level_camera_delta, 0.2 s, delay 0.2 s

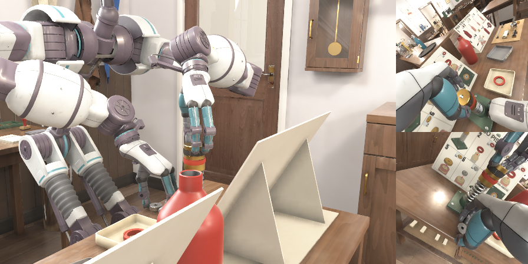R -104 388 943, 0 100 1, 85 0 -53, 39, tips 21 29 153, 33 88 154, 9 89 154. L -7 211 897, -1 100 0, -30 0 96, 57, tips 21 -20 153, 30 -97 155, 6 -97 154. Base. Camera 408, 0 20 98, 100 -1 0

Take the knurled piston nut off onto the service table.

R501488500500500500524t500490500i500512500m500517500 L500500500500500500487t500496500i500509500m500508500 B500500500
